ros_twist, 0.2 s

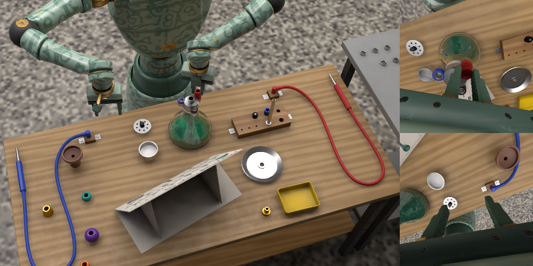R 464 -302 254, 1 0 -100, -22 -98 0, 68. L 451 23 236, 0 1 -100, 51 86 1, 20. Base. Camera 1534 -366 1719, -51 19 -84, 31 95 3

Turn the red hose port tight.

right_twist: {linear: {x: 0.000, y: 0.000, z: 0.000}, angular: {x: 0.00, y: 0.00, z: 0.00}}
right_gripper: {position: 0.068}
left_twist: {linear: {x: 0.002, y: -0.001, z: 0.000}, angular: {x: 0.00, y: 0.01, z: -2.04}}
left_gripper: {position: 0.014}
cmd_vel: {linear: {x: 0.000, y: 0.000}, angular: {z: 0.00}}
